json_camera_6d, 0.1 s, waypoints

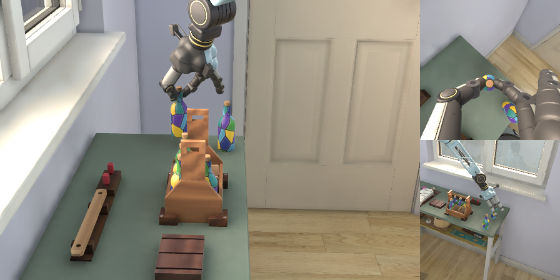R -76 -124 1477, -29 61 74, 79 -29 55, 11, tips 0 -20 175, 30 109 170, 0 15 177, -30 110 169. Base. Camera 670, 1 -91 -42
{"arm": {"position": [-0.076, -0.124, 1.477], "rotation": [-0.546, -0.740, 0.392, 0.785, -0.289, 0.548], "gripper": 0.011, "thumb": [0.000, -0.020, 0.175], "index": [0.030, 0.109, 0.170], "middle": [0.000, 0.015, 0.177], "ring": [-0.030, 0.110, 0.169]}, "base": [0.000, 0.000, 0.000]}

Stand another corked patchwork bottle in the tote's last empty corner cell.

{"arm": {"position": [-0.033, -0.128, 1.415], "rotation": [-0.546, -0.739, 0.394, 0.787, -0.290, 0.545], "gripper": 0.000, "thumb": [0.000, 0.000, 0.167], "index": [0.030, 0.108, 0.170], "middle": [0.000, -0.015, 0.162], "ring": [-0.030, 0.099, 0.175]}, "base": [0.000, 0.000, 0.000]}
